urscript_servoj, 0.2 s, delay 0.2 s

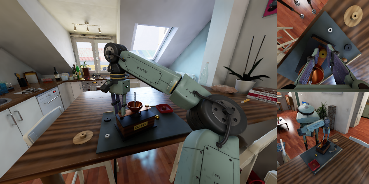R joints 30 124 -61 89 -53 113 -85, 599 188 131, 1 1 -100, 32 95 1, 23. Torso joints 600. Base. Head 13 19. Camera 247 21 352, 92 21 -32, 22 -97 0
servoj([0.5270, 2.1616, -1.0728, 1.5603, -0.9318, 1.9756, -1.4912])
rq_move(206)
set_torso([0.600])
set_base([0.000, 0.000, 0.0000])
set_head([0.2256, 0.3308])

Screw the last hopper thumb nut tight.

servoj([0.5179, 2.1668, -1.0835, 1.5455, -0.9323, 1.9701, -0.5895])
rq_move(216)
set_torso([0.599])
set_base([0.000, 0.000, 0.0002])
